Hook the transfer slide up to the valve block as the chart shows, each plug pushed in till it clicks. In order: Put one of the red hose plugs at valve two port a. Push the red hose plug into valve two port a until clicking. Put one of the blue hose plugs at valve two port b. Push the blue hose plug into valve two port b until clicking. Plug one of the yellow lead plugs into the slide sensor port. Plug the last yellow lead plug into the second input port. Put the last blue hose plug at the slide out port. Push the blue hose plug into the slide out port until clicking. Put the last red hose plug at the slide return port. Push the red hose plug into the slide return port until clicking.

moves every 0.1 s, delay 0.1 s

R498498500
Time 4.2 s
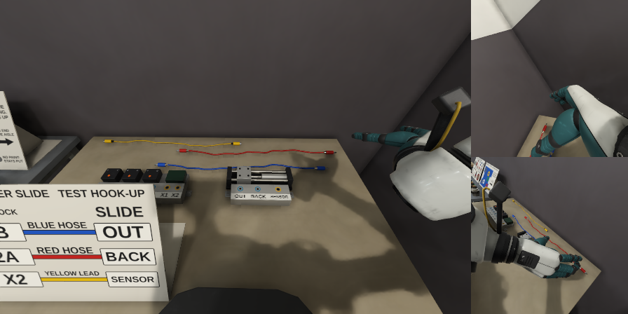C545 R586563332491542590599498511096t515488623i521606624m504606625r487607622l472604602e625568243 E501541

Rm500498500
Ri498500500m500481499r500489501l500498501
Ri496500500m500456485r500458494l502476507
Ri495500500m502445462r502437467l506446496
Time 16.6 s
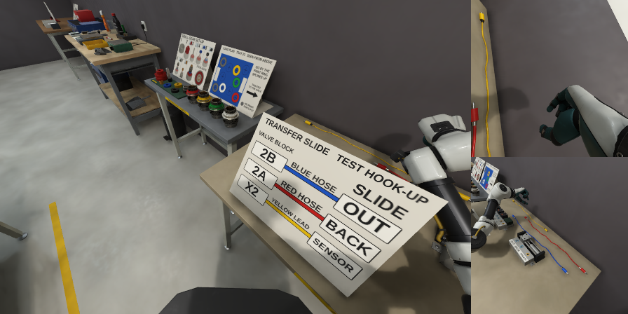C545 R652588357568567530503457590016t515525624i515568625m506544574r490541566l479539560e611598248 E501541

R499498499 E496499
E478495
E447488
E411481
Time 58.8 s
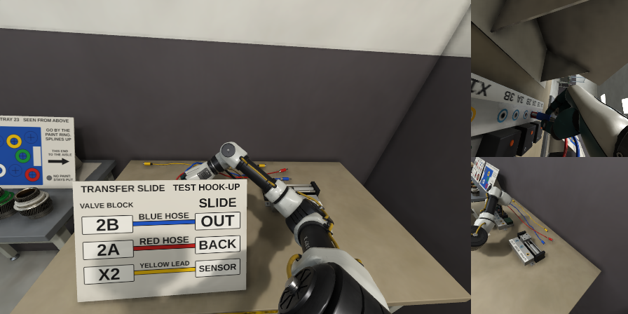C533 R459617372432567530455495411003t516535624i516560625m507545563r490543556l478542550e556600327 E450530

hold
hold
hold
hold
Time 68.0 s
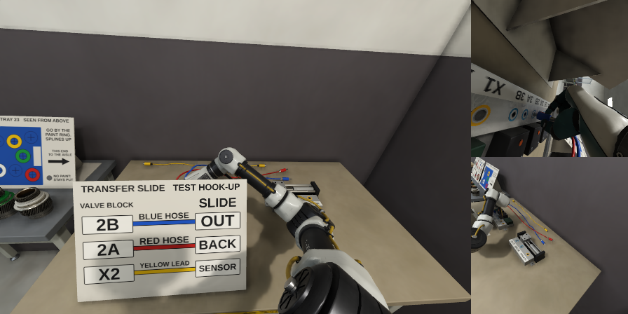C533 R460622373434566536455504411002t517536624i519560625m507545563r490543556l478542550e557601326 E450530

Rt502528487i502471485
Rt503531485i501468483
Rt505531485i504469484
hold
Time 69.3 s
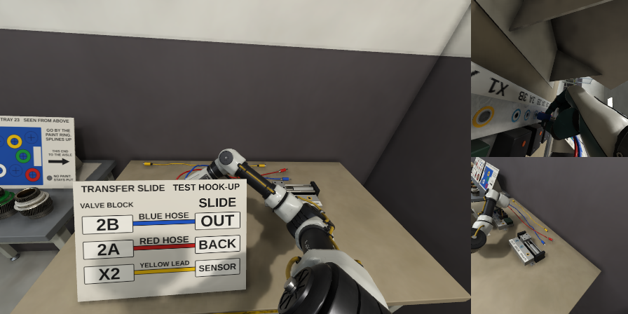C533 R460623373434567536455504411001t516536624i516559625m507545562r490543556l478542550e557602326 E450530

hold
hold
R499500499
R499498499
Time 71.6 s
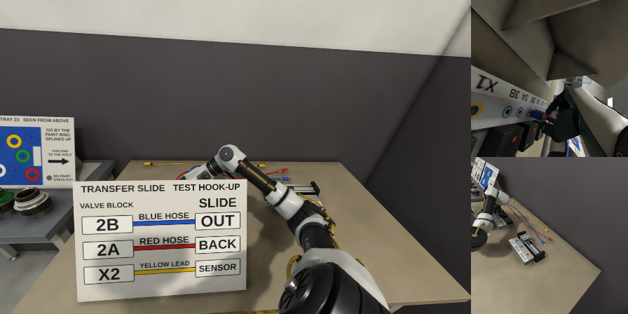C533 R460619373435566536455504411007t515531624i515562625m507543569r490541561l478539555e557600326 E450530

hold
Rt500504500i501495500
Rt500504500i501495500m500500501
Rt500504500i501495500
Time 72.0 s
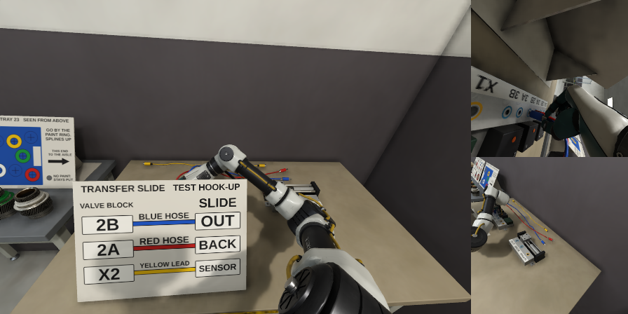C533 R460618373435566536455504411000t515535624i516556626m506544574r490540566l479539560e557600326 E450530

Rt500501500i500498500
Rt501509497i502489496m500500499r500500499l500500499
Ri502490496m500500497r500500497l500500498
R500501499i501491497
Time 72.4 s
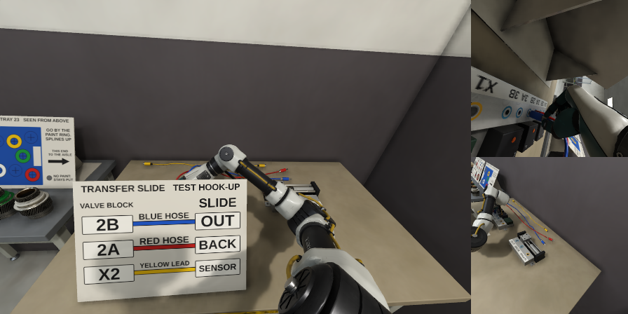C533 R460618373435566536455504411000t515536624i517554626m506544573r490540565l479539559e557600326 E450530

R501504500m500500497r500500497l500501498
R501508500
R502511501l500501498
R501512501
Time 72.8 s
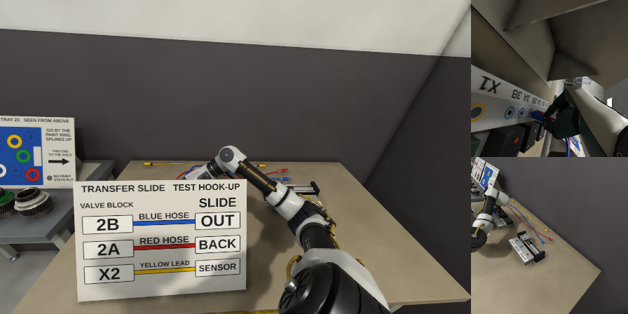C533 R460620373434566536455504411000t514537624i516554626m506544570r490540562l478540557e557600327 E450530

R501515502
R500516502
R500516503499501498500
R500512503
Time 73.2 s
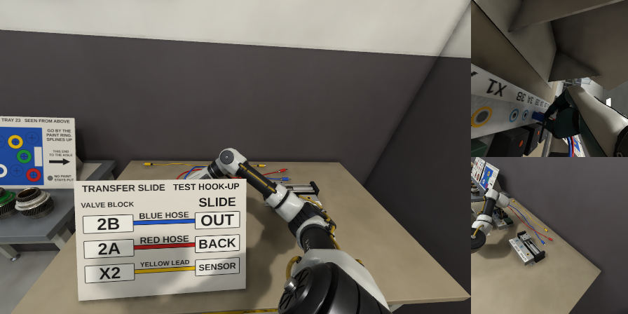C533 R460622373433565536455504411000t515539623i516554626m506544570r490540562l478540556e557601327 E450530

hold
hold
hold
R499509504
R499504504
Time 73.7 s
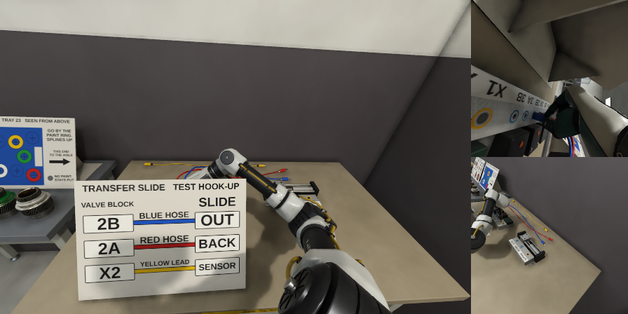C532 R460622374433565536455504411000t515539623i516554626m506544570r490540562l478540556e557601327 E450530

R498500503
R497497501
R496495500
R497493500
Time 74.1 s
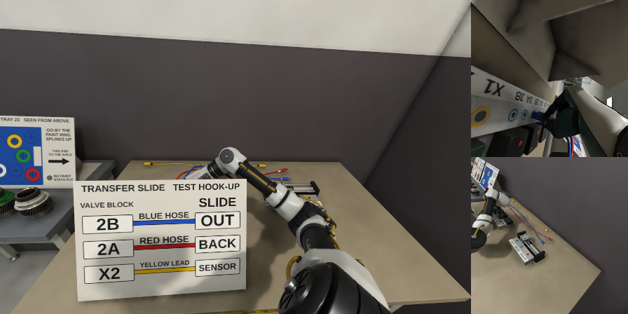C533 R460621373435567536455504411000t516540623i516554626m506544570r490540562l478540556e557601326 E450530

hold
R498497500
R498500500
hold
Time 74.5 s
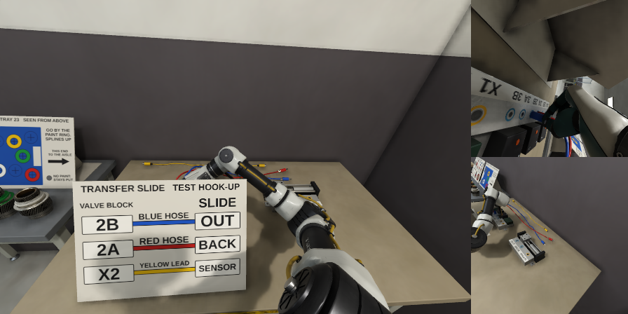C533 R460620372435567536455504411000t517541623i517552625m506544570r490540562l478540556e557601326 E450530

hold
Rt499502500i501495498l501500500
Rt499496501i500502500m500500502r500500501l501500501
Rt499490501i499509500m500500504r500500502l500500502
Rt498488501i498512500
Rt498490501i498511500r500500502l500500502
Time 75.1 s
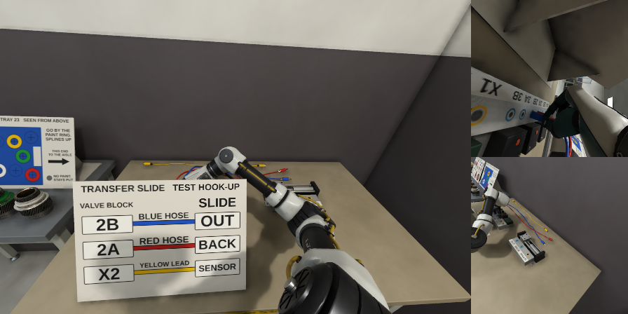C533 R460620373435567536455504411000t516538624i516555625m506544572r490540563l479540557e557601326 E450530

Rt499496500i499506500r500500502
Rt500499500i500502500
Rl500499501
R501497498
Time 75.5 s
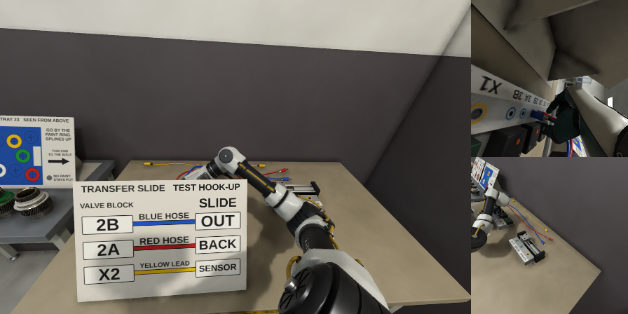C533 R460621373435567536455504411010t515529624i515565625m506544574r490540566l479540559e557601326 E450530

R502496498
R505493496
R508490494
R512487492
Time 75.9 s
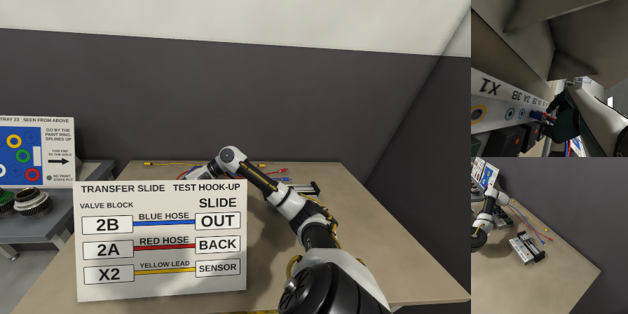C533 R461619372435567536455504411010t515529624i515565625m506544574r490540566l478539560e560598326 E450530

R514485491
R512487492
R506492494
hold
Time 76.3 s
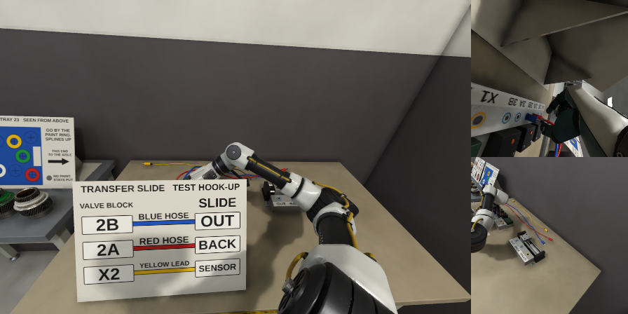C533 R466614369435567536455504411010t515529624i515565625m506544574r490540566l478539560e568587328 E450530

hold
hold
hold
hold
R503485493498501498500t500496500i500504500
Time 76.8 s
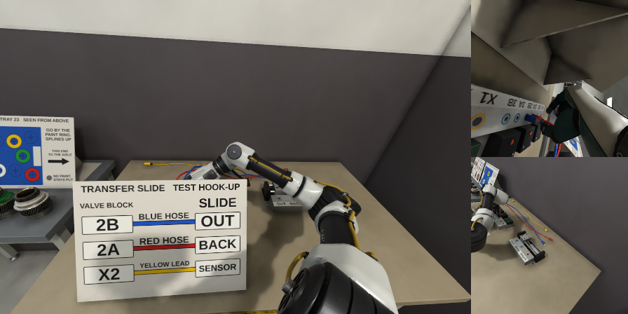C533 R466614369435567536455504411010t515529624i515565625m506544574r490540566l478539560e569587327 E450530

R506472487496503495500
R509463488494507491500
R510464493492510489500
R511467501492513488500
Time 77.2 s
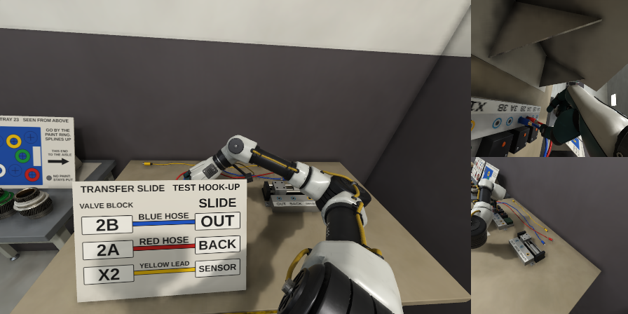C533 R468605366443574536449503414016t515525624i516568625m506544574r490540566l478539560e572575329 E450530

R512472506492514489500
R513477510494516490500
R513480513495517491500
R512483514496518491500
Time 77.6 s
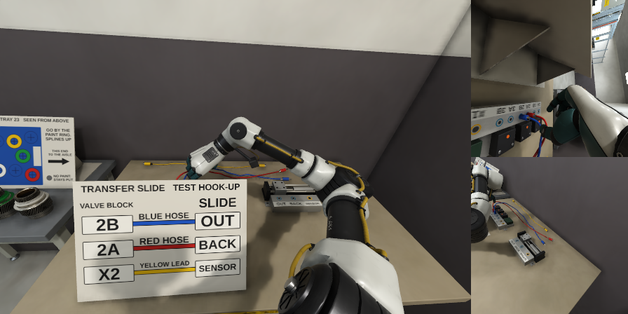C533 R474595369462584538434503425016t515525624i516568625m506544574r490540566l478539560e571572331 E450530

R511485515496519492500
R511488517497519494500
R511490518498519495500
R511492518499520496500
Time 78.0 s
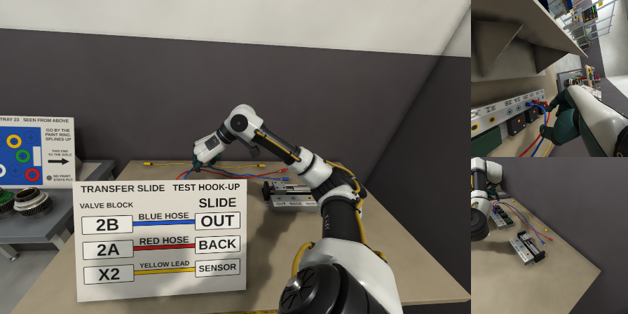C533 R480590376480589540418507444016t515525624i516568625m506544574r490540566l478539560e568574332 E450530

R509493518499520496500
R509495518499520497500
R508497518499520498500
R509498518500520498500
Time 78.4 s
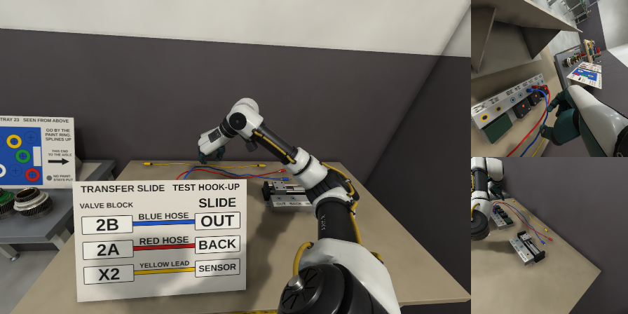C533 R485589383496591542406510468016t515525624i516568625m506544574r490540566l478539560e565578333 E450530

R508499518500519499500
R507500516500518499500
R505501513501515500500
R503501507501509500500
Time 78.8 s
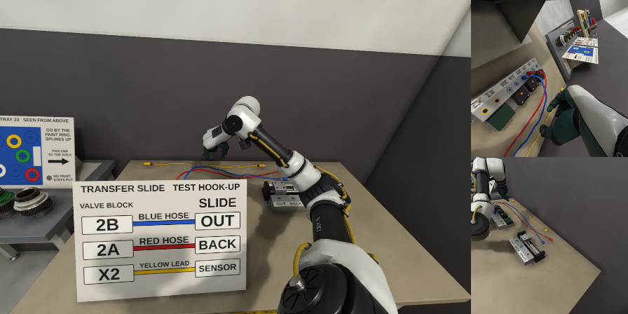C533 R488589390507591541401511493016t515525624i516568625m506544574r490540566l478539560e561582333 E450530

hold
hold
hold
B499498502
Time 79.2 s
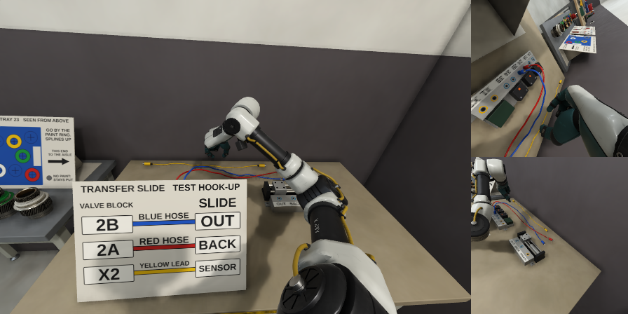C533 R489590392509591541401511498016t515525624i516568625m506544574r490540566l478539560e561583333 E450530

B496493508
B491486516
B487479525
B483473532
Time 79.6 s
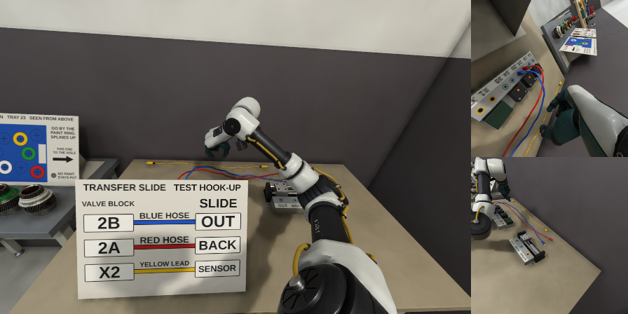C533 R490590392509591541401511498016t515525624i516568625m506544574r490540566l478539560e563582332 E450530

B481468537
B479465540
B478464542
B479466541
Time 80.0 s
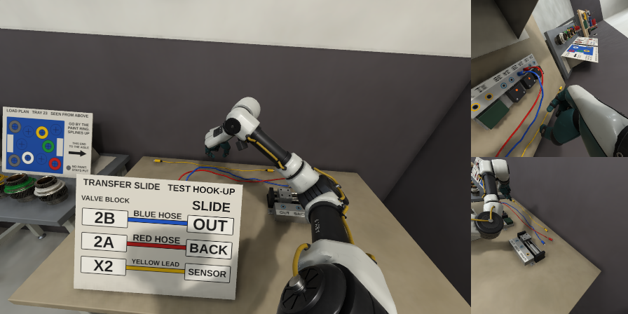C533 R489590392509591541401511498016t515525624i516568625m506544574r490540566l478539560e562582333 E450530

B481468537
B484473532
B487478525
B491486517
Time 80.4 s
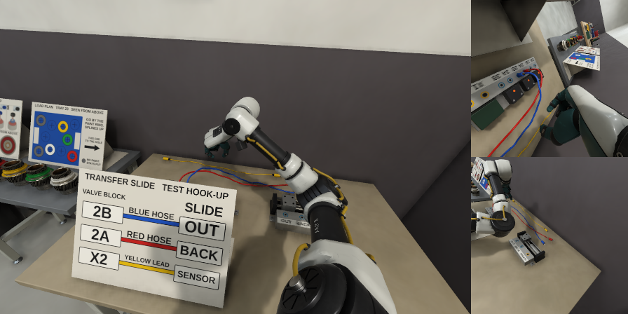C533 R489590392509591541401511498016t515525624i516568625m506544574r490540566l478539560e560583332 E450530

B495493508
hold
hold
hold
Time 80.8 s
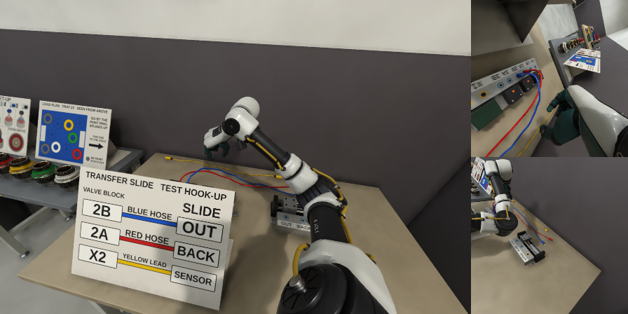C533 R489589392509591541401511498016t515525624i516568625m506544574r490540566l478539560e561583333 E450530

hold
hold
hold
hold
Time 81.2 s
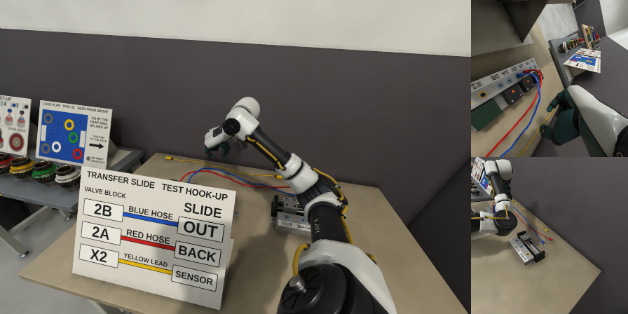C533 R489590392509591541401511498016t515525624i516568625m506544574r490540566l478539560e561583333 E450530

hold
E499499
E484499
E460498
E436498
E430498
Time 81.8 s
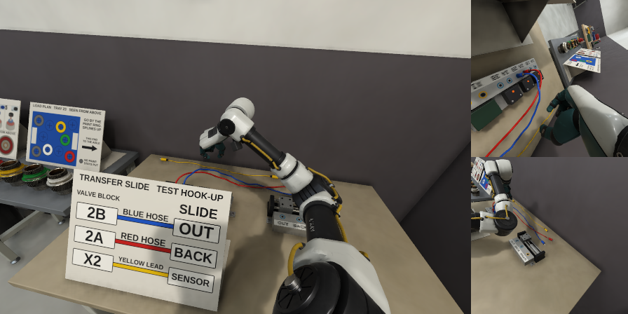C532 R476590390506591542401511490016t515525624i516568625m506544574r490540566l478539560e553583337 E446530

E445499
hold
hold
hold
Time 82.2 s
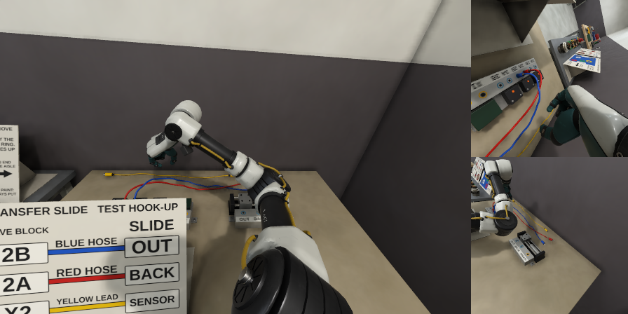C531 R442590381497591542405511469016t515525624i516568625m506544574r490540566l478539560e528583346 E434529

hold
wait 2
R503500503501505499500
R506502509502510499500
R509504514503515498500
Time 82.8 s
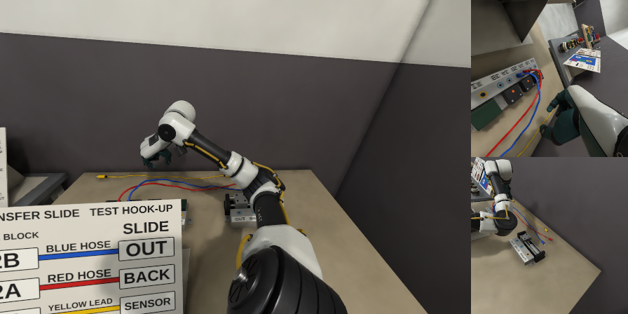C531 R440591382499590543405512471016t515525624i516568625m506544574r490540566l478539560e527584346 E433529

R511506517504517497500
R512509519504519497500
R513512520504519497500
R515513521503519497500
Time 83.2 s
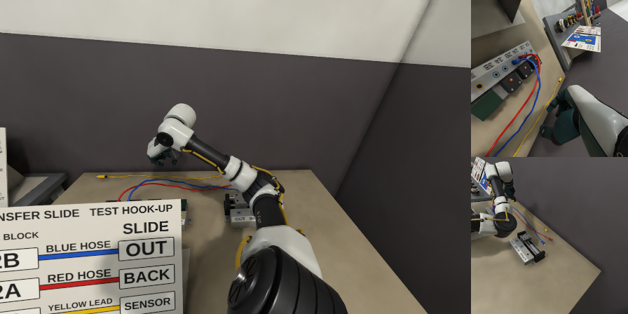C531 R445594389512588545401516495016t515525624i516568625m506544574r490540566l478539560e526587345 E433529

R516515521503519496500
R518516521503520496500
R518517520503519496500
R520518519503519495500
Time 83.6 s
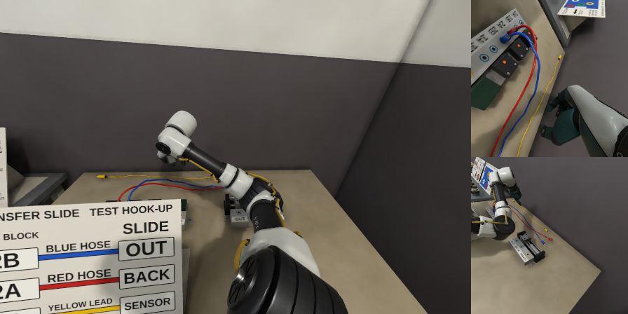C531 R451600397526586544404520518016t515525624i516568625m506544574r490540566l478539560e524591344 E433529

R520519518503519495500
R521519516502519494500
R522519516502519494500
R522518515503519495500
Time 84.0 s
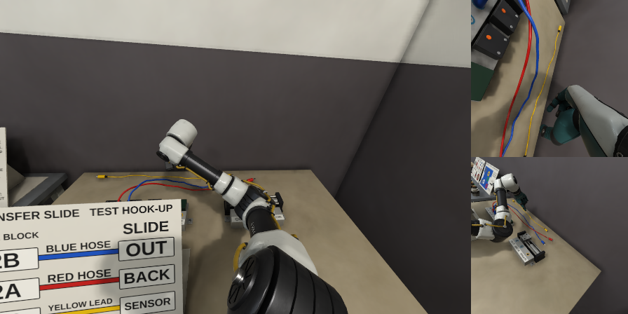C531 R460609405544582536415526545016t515525624i516568625m506544574r490540566l478539560e519598340 E433529

R522517514503519495500
R522515514504519495500
R522512514504520495500
R521509514505519496500
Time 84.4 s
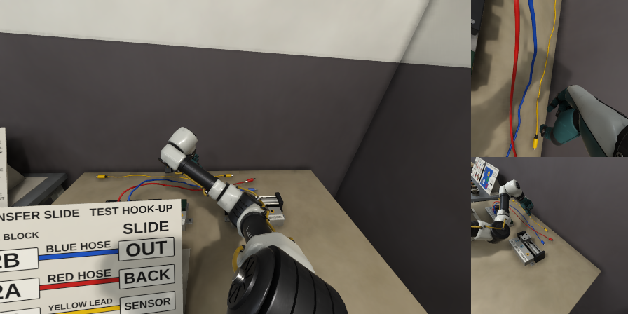C531 R468615410556578527429528564016t515525624i516568625m506544574r490540566l478539560e516602339 E433529

R521506514506519497500
R521503515507518497500
R522501516508518497500
R521499517508518498500
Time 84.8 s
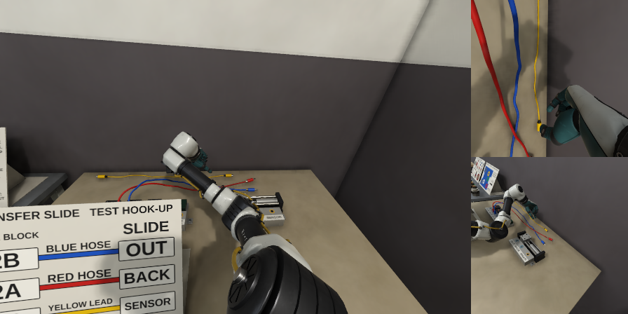C531 R478618417566574516452525584016t515525624i516568625m506544574r490540566l478539560e510603337 E433529

R521497517509517499500
R522496518510517499500
R524497518511516499500
R524499518511515500500
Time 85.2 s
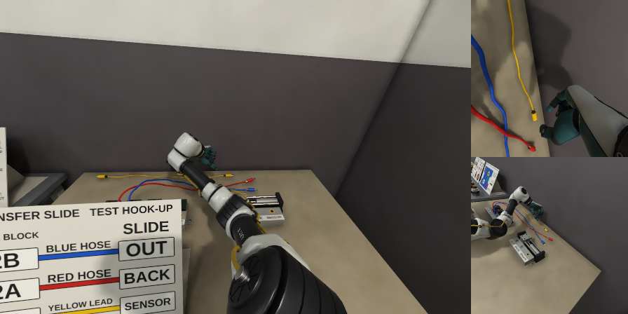C531 R487618424570571508474515596016t515525624i516568625m506544574r490540566l478539560e507602338 E433529

R524502517511513500500
R522509514509510501500
R519515509506506501500
R512512504503503500500
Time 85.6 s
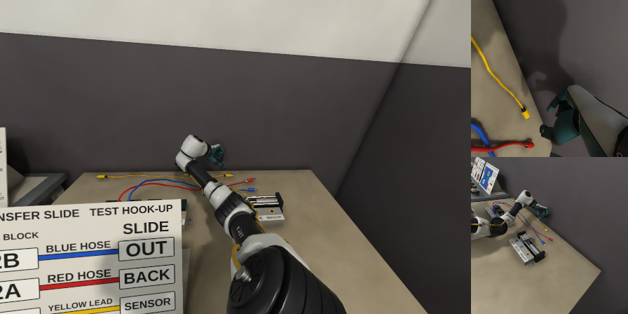C531 R495621430570571506490502599016t515525624i516568625m506544574r490540566l478539560e508601338 E433529

hold
R500498498501500500500
hold
hold
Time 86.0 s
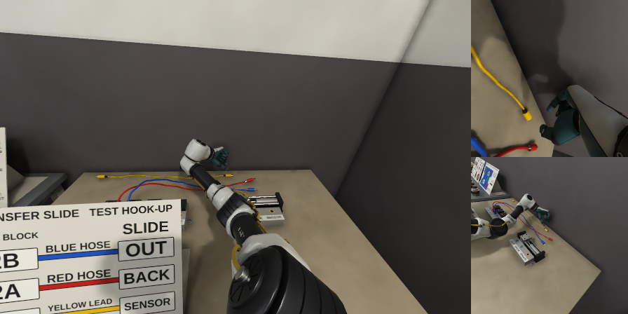C531 R497623431571571506492500600016t515525624i516568625m506544574r490540566l478539560e508601338 E433529

hold
R502508499
R503517500500500499500
R503523500
